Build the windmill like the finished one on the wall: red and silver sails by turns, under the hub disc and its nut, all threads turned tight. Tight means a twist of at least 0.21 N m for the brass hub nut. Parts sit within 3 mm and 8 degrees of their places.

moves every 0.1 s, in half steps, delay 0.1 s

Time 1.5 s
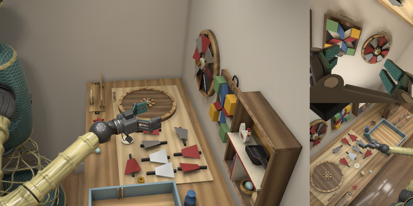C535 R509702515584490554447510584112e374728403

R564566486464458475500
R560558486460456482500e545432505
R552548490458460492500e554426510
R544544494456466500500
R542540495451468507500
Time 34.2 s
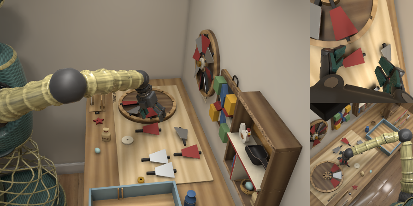C535 R508741565532594508590472466091e432641463

R511500405472438497500e469528430
R511500405478454497500e467526436
R511502405483472501500e467528440
R510504406489486509500e473528449
R510510408491496520500e483528463
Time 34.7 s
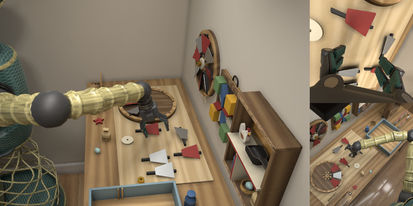C535 R511742538531595503594469515091e423650445

R509516418494500530500e495526477
R506520432497500535500e508522494
R504524451498502531500e515516505
R501528471499502523500e518514510
R501524485499500515500e516510510
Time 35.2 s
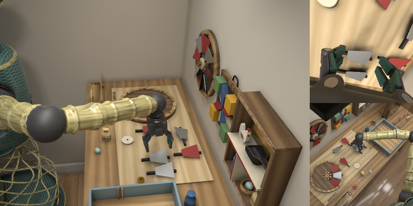C535 R512748519505600500598495517091e425656442

R499516496e509506505
R500508500e505502504
Re502502501
hold
hold
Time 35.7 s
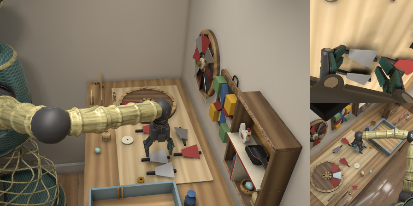C535 R513751518500600500598500517091e426657443

hold
hold
R499498504
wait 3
R500510500
R500522500
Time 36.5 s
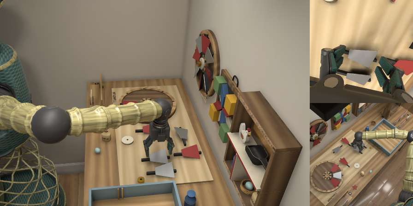C535 R512751518500600500598500517091e426657443

R500526500
R500522500500498500500
R499514502
R499508502
hold
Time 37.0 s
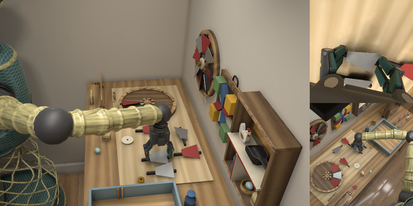C535 R513757518500600500598500518091e428658444

hold
hold
R497500501500500500484
hold
hold
R500502500
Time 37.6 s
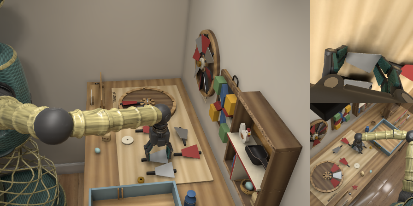C535 R512757518500600500598500518080e427658444

hold
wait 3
R500486500
R499468502498502499500
R500444513498504493500e487484496
R502430526499506485500
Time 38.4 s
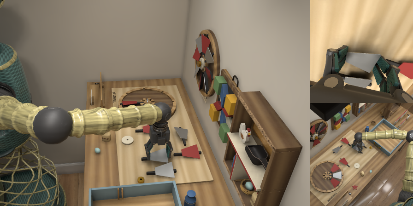C535 R513753518501600500599499517080e426656443

R503434547502512475500
R505444571505518468500
R508458596509522467500e505458535
R508470613513526473500e520460553
R510484621517530482500e533460572
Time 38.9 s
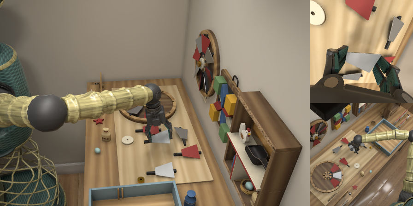C535 R514738537526596502596474501080e426645451

R508494625518530491500e541466586
R508500627518528498500e547474592
R508502627518528502500e546480594
R508506627517530506500e546486600
R508510627516530510500e545494604
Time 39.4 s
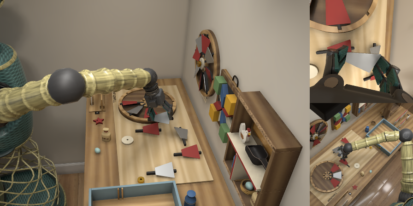C535 R517736571532594508591472469080e438637478

R506514625511530516500e548504613
R505518618504530527500e551516618
R504524601496526530500e551530617
R505528580492520531500
R501530553491514527500
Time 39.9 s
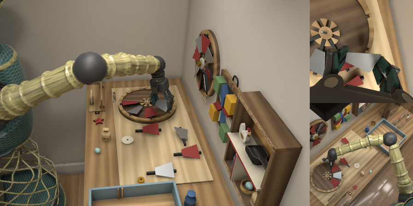C535 R519741602513599504583491444080e451642509

R498530531494508519500
R499524515
R501516504499500502500
R498508499
hold
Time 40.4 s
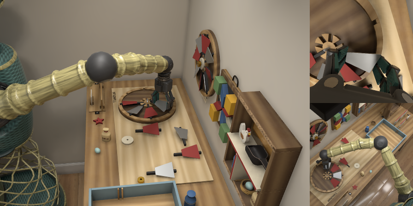C535 R519748609501600499580499440080e455647517

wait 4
R500500500
hold
hold
hold
R500502500
R501504498
R501508498
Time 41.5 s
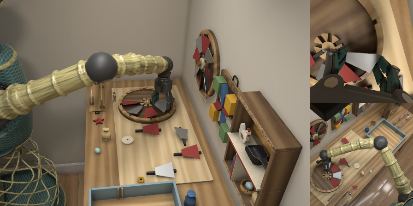C535 R519749608501600499580499440080e455647517

R500508500
R499508502
R499508502
R497508501
R497510501
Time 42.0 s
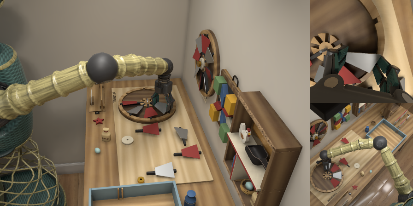C535 R519751608501600499580499440080e455648517

R500510500501498503500
R500512500
R501510498
hold
hold
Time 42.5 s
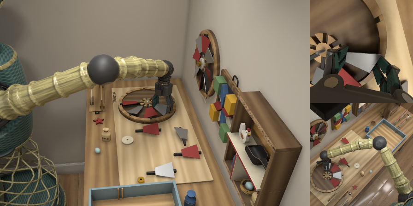C535 R519753608500600500581500441080e456649517

R500500500500500500511
hold
hold
hold
R497494501
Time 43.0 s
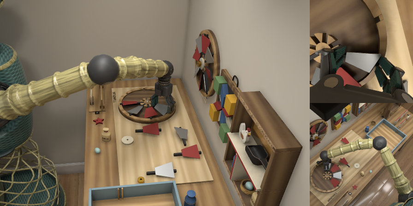C535 R519754608500600500581500441091e456650517

R497488501e499500496
R501478496501498496500e496494486
R507466485504496489500e487480470
R515460469507492479500
R521464450510486472500
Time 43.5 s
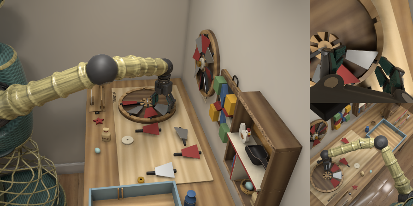C535 R520748606506600502582496443091e453645510

R531470428509480467500
R538476407503476465500e466480402
R541482396497472472500e469496403
R543490390491470482500e476508414
R546496389487472489500e481518424
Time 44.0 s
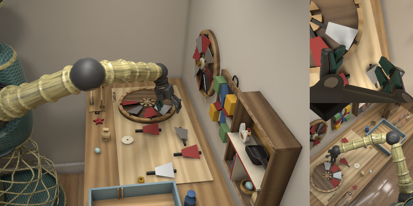C535 R530741582532594510589474462091e445642485

R546496389483474494500e484522434
R542500389482472498500e486526440
R543502392482472498500e487526445
R543508392483472507500e494532454
R540512393485472520500e506540470
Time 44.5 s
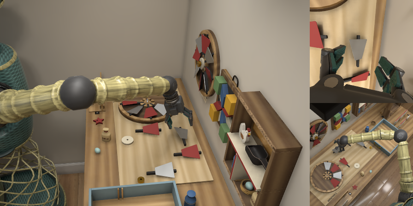C535 R542741551533594504594467492091e441650469

R537518403486476529500e518542491
R529524421488480534500e528544511
R519526445493484533500
R512530466497488527500
R506526483499494516500
